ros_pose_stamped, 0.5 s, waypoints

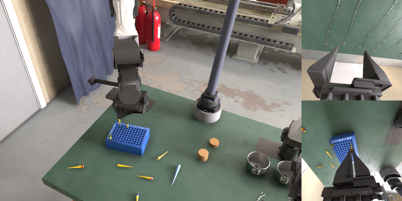R 236 -230 92, -1 1 -100, -98 -20 1, 6. L 398 296 120, -2 2 -100, 4 100 2, 75. Camera 767 165 730, -67 -35 -66, -46 89 0
right_pose: {position: {x: 0.2363, y: -0.2297, z: 0.0918}, orientation: {x: -0.774, y: 0.634, z: 0.007, w: 0.003}}
right_gripper: {position: 0.0060}
left_pose: {position: {x: 0.3975, y: 0.2956, z: 0.1204}, orientation: {x: -0.021, y: -1.000, z: -0.010, w: 0.012}}
left_gripper: {position: 0.0750}

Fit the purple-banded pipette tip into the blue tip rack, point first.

right_pose: {position: {x: 0.2772, y: -0.2191, z: 0.1175}, orientation: {x: -0.775, y: 0.632, z: 0.004, w: 0.004}}
right_gripper: {position: 0.0045}
left_pose: {position: {x: 0.3975, y: 0.2955, z: 0.1204}, orientation: {x: -0.022, y: -1.000, z: -0.010, w: 0.012}}
